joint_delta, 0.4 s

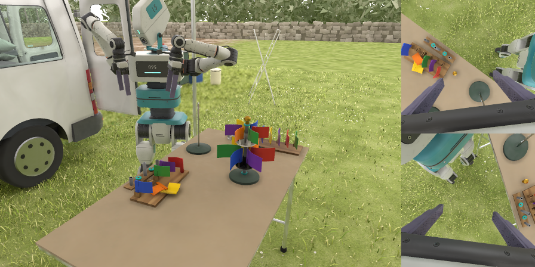R joints 166 25 -138 124 -28 64 -74, 301 -128 1135, -3 4 -100, 81 59 0, 128. L joints 114 49 -85 110 -65 94 -3, 403 158 1156, 7 -19 -98, -93 -36 0, 128. Torso joints 404. Base. Camera 1860 485 1527, -92 -11 -38, -11 99 -1

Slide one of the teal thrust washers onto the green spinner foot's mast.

R500502499500499500499500 L499496499498499500501500 B508500512
